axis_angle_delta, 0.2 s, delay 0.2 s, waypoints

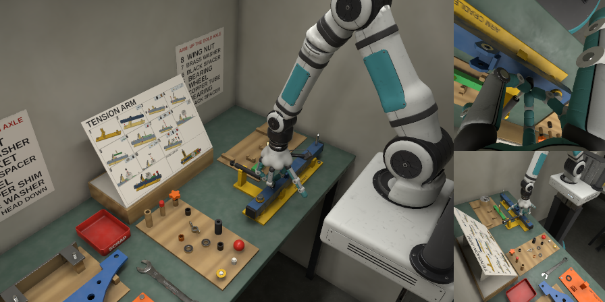R 442 -48 93, 1 -1 -100, 34 94 0, 5, tips 0 -10 131, 113 -37 129, 7 9 132, -7 8 132, -113 -37 129. Base. Camera -17 802 953, 49 -62 -61, -78 -63 2

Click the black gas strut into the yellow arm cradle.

position: 0.0 0.0 -1.5; rotation: -0.76 0.42 0.50 0.8; gripper: 0.2; thumb: 0.0 0.2 0.0; index: -0.1 0.0 0.0; middle: -0.2 -0.1 -0.1; ring: 0.2 -0.2 -0.1; little: 0.0 0.0 -0.1
base: 0.0 0.0 0.0
